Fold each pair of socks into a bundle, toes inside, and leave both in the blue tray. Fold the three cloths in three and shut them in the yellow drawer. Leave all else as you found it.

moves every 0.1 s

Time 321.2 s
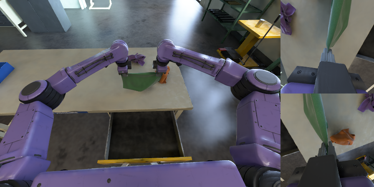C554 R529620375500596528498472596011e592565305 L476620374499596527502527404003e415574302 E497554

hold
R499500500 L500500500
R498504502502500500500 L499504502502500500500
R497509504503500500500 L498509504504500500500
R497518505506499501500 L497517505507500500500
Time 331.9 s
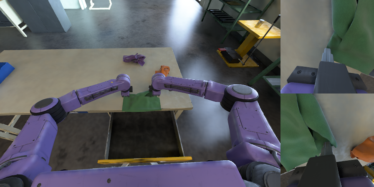C554 R525660367499595531498469595000e591582305 L476660365499595532502532405000e411593297 E497554

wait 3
R500504499 L500503499
R501504495 L500504495
R501504489 L501504489
R501505483 L501505483
R501507478 L501506478
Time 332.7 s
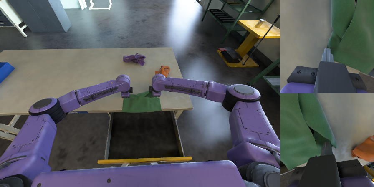C554 R525660365499595532498468595000e593582304 L476660363499595532502532405000e410593296 E497554

R502508476 L501508476
R502509475 L501509475
R502510474 L501510475
R502512474 L501511474
R503512474 L501512474
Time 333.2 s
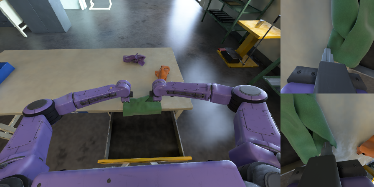C554 R525660356499594533498467594000e597581303 L476660355499594533502533406000e406592295 E497554

R503513473 L501512473
R503513473 L501513473
R503514473 L501513474
R503514475 L501514475
R503514477 L500514478
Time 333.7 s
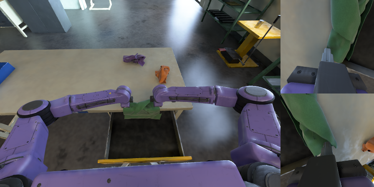C554 R526660347499594534497466594000e600580301 L477660346499594534502534406000e403592294 E497554

R502514481 L500513481
R502513486 L500513486
R502513491
hold
hold
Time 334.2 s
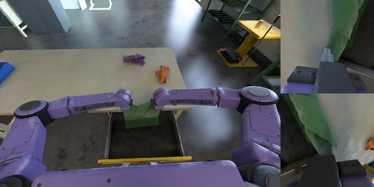C554 R526660343499594533497466594000e601579300 L477660341499594534502534406000e401591294 E497554

hold
hold
hold
hold
hold
